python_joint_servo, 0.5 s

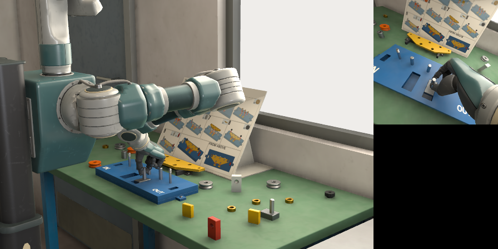R joints 94 13 -116 123 34 -73 137, 418 132 56, 2 35 -94, 100 -5 1, 1, tips 16 35 124, 17 57 126, 6 46 63, -10 43 56, -22 41 51. Torso joints 666. Base. Camera -621 -1182 602, 66 71 -23, 73 -68 -2
arm.servo_j([1.637, 0.228, -2.021, 2.152, 0.602, -1.276, 2.394])
arm.gripper.move(0.001)
arm.move_thumb(0.016, 0.035, 0.124)
arm.move_index(0.017, 0.057, 0.126)
arm.move_middle(0.006, 0.046, 0.063)
arm.move_ring(-0.010, 0.043, 0.056)
arm.move_little(-0.022, 0.041, 0.051)
torso.move(0.666)
base.move(0.000, 0.000, 0.000)

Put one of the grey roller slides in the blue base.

arm.servo_j([1.634, 0.227, -2.022, 2.148, 0.599, -1.275, 2.393])
arm.gripper.move(0.006)
arm.move_thumb(0.016, 0.031, 0.125)
arm.move_index(0.017, 0.061, 0.126)
arm.move_middle(0.006, 0.045, 0.063)
arm.move_little(-0.021, 0.041, 0.051)
